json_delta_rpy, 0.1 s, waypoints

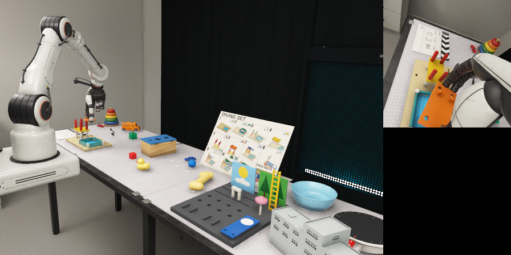R 502 460 177, -14 -8 -99, 36 92 -13, 91, tips 22 5 177, 34 117 178, 9 117 178, -14 61 79, -31 60 72. Base. Camera -280 -1204 587, 67 70 -25, 73 -68 3

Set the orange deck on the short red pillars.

{"arm": {"position": {"x": 3.9, "y": 76.8, "z": 5.1}, "rotation": {"roll": 5.7, "pitch": -2.2, "yaw": 11.7}, "grip": 0.56, "thumb": {"thumb_x": 0.2, "thumb_y": 16.6, "thumb_z": 0.6}, "index": {"index_x": -0.7, "index_y": -6.6, "index_z": -1.0}, "middle": {"middle_x": 0.5, "middle_y": -7.5, "middle_z": -1.6}, "ring": {"ring_x": -0.5, "ring_y": -1.1, "ring_z": 1.1}, "little": {"little_x": 0.5, "little_y": -0.3, "little_z": 1.4}}, "base": {"forward": 0.1, "left": -0.1, "turn_left": 0.0}}
